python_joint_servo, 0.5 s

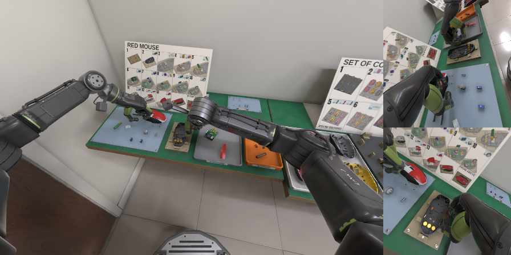R joints 64 18 -72 98 39 -86 85, 508 20 37, -9 24 -97, 98 -14 -13, 1, tips 17 35 106, 19 58 108, 6 44 67, -10 41 60, -22 41 55. L joints 73 46 -72 75 104 -65 -49, 561 216 59, 1 0 -100, -33 94 -1, 7, tips 17 -31 107, 18 -63 108, 6 -43 74, -10 -40 66, -21 -39 59. Torso joints 380. Base. Head 0 48. Camera 103 2 522, 67 0 -74, 0 -100 0
right.servo_j([1.123, 0.320, -1.261, 1.716, 0.679, -1.496, 1.489])
right.gripper.move(0.001)
right.move_thumb(0.017, 0.035, 0.106)
right.move_index(0.019, 0.058, 0.108)
right.move_middle(0.006, 0.044, 0.067)
right.move_ring(-0.010, 0.041, 0.060)
right.move_little(-0.022, 0.041, 0.055)
left.servo_j([1.272, 0.799, -1.260, 1.306, 1.819, -1.143, -0.863])
left.gripper.move(0.007)
left.move_thumb(0.017, -0.031, 0.107)
left.move_index(0.018, -0.063, 0.108)
left.move_middle(0.006, -0.043, 0.074)
left.move_ring(-0.010, -0.040, 0.066)
left.move_little(-0.021, -0.039, 0.059)
torso.move(0.380)
base.move(0.000, 0.000, 0.000)
head.move(-0.002, 0.836)

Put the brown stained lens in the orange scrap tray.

right.servo_j([1.074, 0.691, -1.206, 1.947, 0.807, -1.361, 1.299])
right.gripper.move(0.000)
right.move_thumb(0.018, 0.038, 0.104)
right.move_index(0.019, 0.055, 0.106)
right.move_ring(-0.010, 0.041, 0.059)
right.move_little(-0.021, 0.041, 0.055)
left.servo_j([1.270, 0.799, -1.260, 1.304, 1.819, -1.141, -0.866])
left.move_thumb(0.017, -0.030, 0.106)
left.move_ring(-0.011, -0.040, 0.066)
torso.move(0.381)
head.move(-0.005, 0.834)
